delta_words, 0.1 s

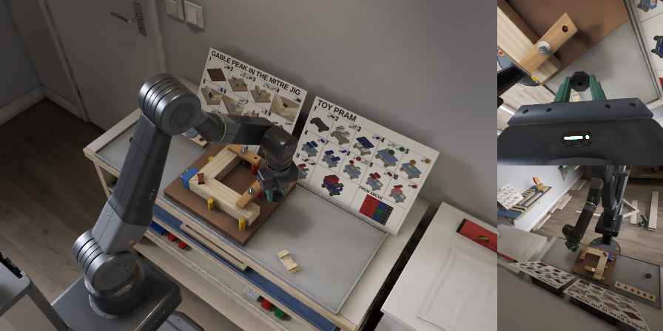R 86 1089 827, 1 100 0, 93 -1 36, 34. Base. Camera 1226, 0 75 66, 100 0 0

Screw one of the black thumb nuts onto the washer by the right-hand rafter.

R left 21 up 15 away 10 ccw 11 close 34 B500500500
